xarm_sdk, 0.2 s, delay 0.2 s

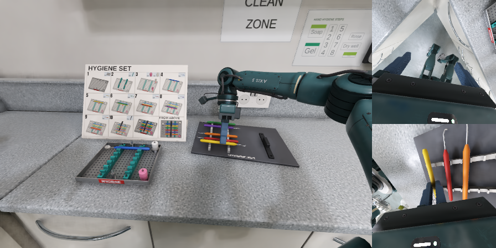R 486 -296 925, -33 20 -92, 79 -47 -38, 9. L 299 245 1045, 1 0 -100, 30 -96 0, 110. Base. Head -19 28. Camera 115 -30 1218, 83 -29 -47, -33 -94 0
right.set_servo_cartesian([485.7, -296.3, 925.1, -157.7, -0.1, 59.2])
right.set_gripper_position(73)
left.set_servo_cartesian([299.2, 245.3, 1044.9, 180.0, -0.3, 17.2])
left.set_gripper_position(850)
base.move(0.0, 0.0, 0.0)
head.move(-19.4, 27.8)

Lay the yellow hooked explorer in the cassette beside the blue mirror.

right.set_servo_cartesian([442.3, -257.5, 954.7, -157.3, -0.1, 81.0])
right.set_gripper_position(0)
left.set_servo_cartesian([299.1, 245.7, 1044.7, 180.0, -0.3, 17.2])
